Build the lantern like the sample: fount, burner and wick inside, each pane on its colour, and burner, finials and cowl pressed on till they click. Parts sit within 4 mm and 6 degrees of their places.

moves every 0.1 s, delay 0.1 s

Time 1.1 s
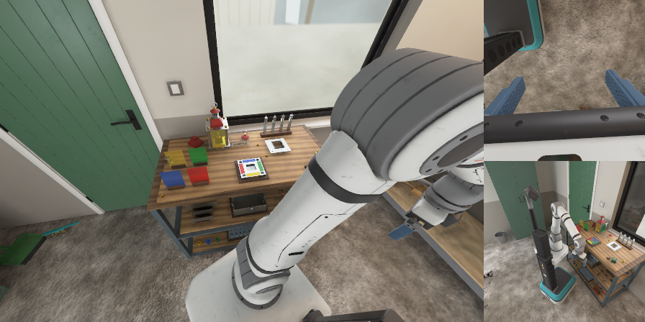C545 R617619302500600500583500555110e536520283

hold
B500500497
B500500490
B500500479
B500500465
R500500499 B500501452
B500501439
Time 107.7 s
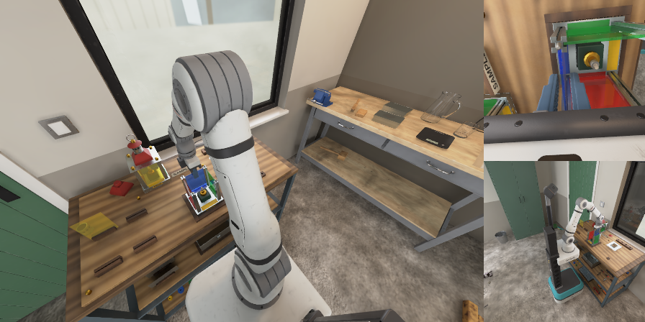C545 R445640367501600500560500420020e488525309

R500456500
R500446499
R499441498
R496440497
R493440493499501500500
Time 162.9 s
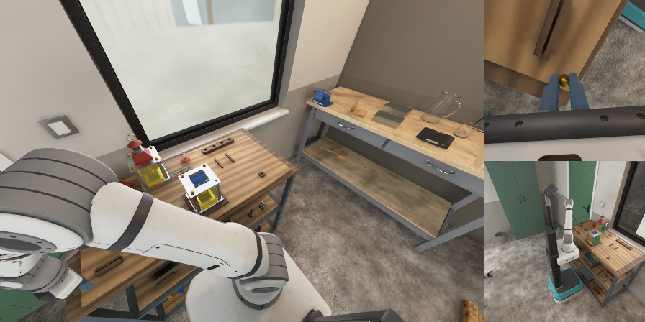C545 R377660271500600500592500460013e445542274

R538471534
R540475535
R541478536
R542480536
R542481537
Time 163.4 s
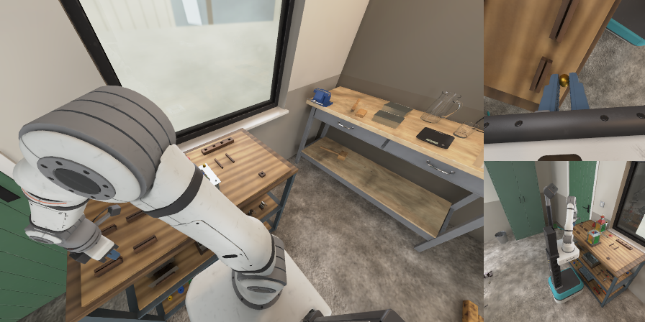C545 R397646290499600500592501460013e465528281

R542482537
R543482537
R543482537
R542481538
R542481538
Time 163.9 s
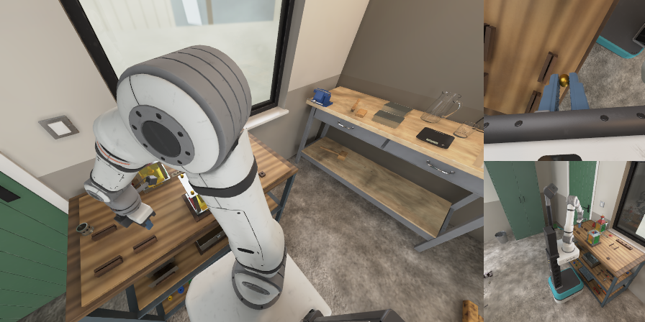C545 R420636310499600500592501460013e486520285

R542482537
R542482537
R542482538
R543482538
R543483538
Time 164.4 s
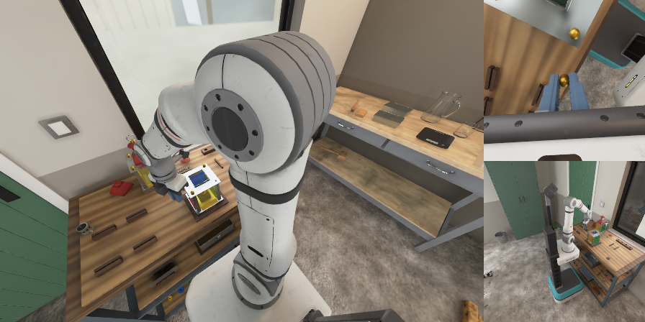C545 R443626330499600500592501460013e503517283

R543485538
R543490539
R542496538
R535506532
R526515523
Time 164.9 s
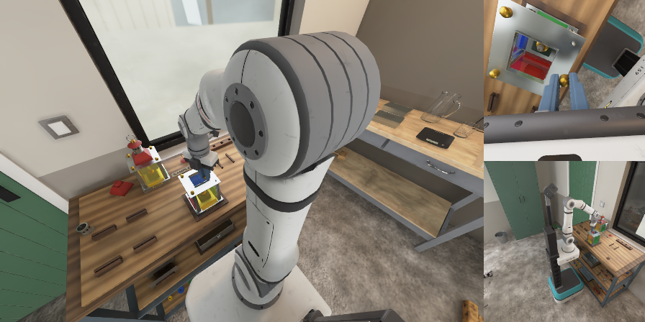C545 R465621349499600500592501460013e508517281

R514518514
R506516507
R502511502
R500506500
R500503500
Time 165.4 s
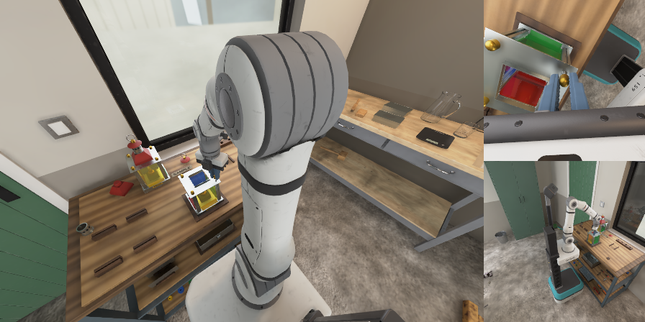C545 R471629354500600500592500460013e506517287

hold
hold
hold
R500502500
R500503499500500499500
R500504499
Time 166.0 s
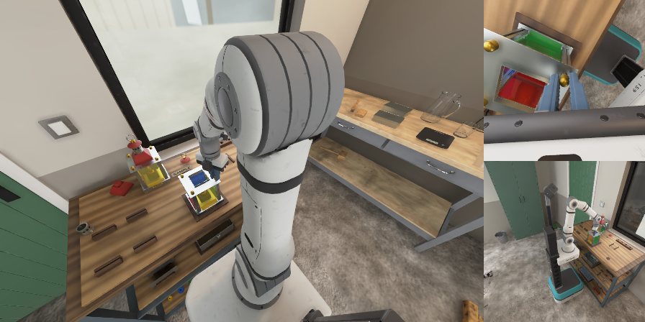C545 R471630354500600500592500460013e506517287

R500504500
R500505500
R500505500
R500504500
R500502500
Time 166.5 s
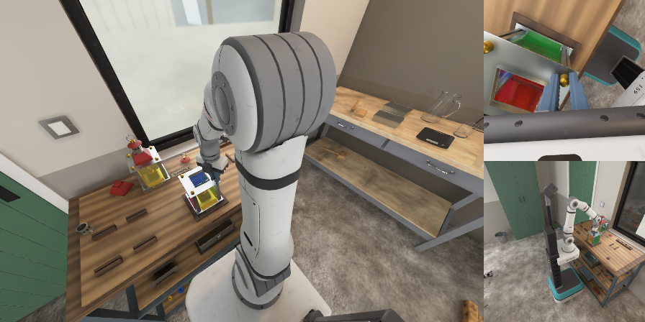C545 R471633354501600500592500460013e505517289

R500501500
hold
hold
R500500500500500500510
hold
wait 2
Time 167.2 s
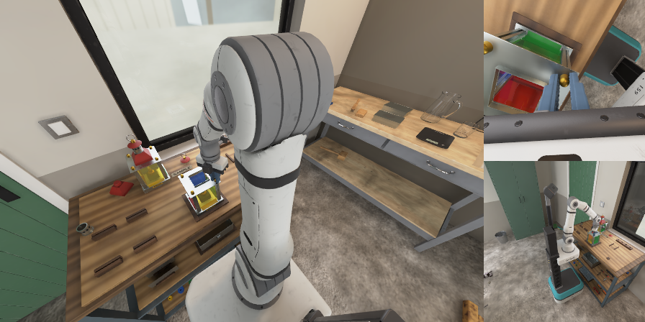C545 R471633354501600500592500460018e505517289

R500499500
R500495500
R501491500
R501490500
R500490501500500501500
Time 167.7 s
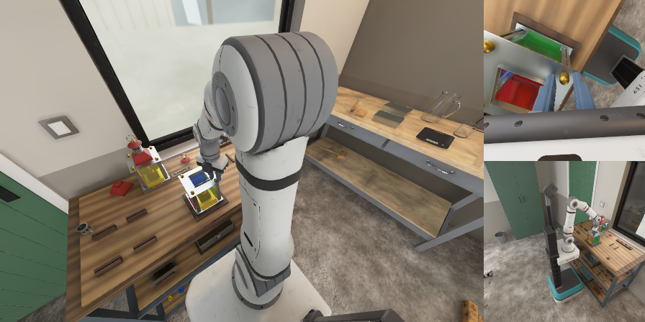C545 R471631354501600500592499460023e505517288

R500494501
hold
R500500500
R500500500500500500477
hold
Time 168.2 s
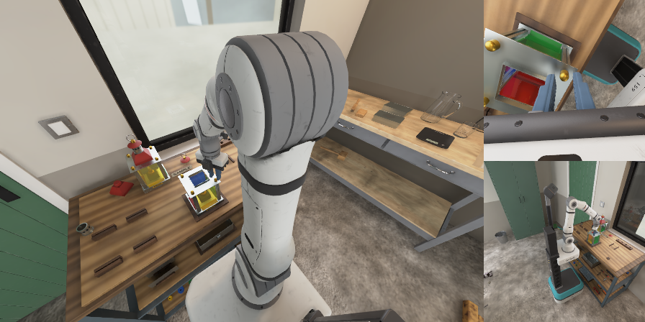C545 R471629354500600500592500460023e506517287

hold
hold
hold
hold
hold
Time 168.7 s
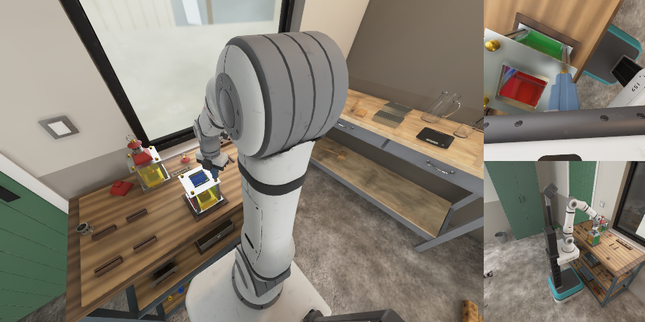C545 R471629354500600500592500460000e506517287

R500503500
R500507500
R500509500
R500509499
R500513499
R500516500
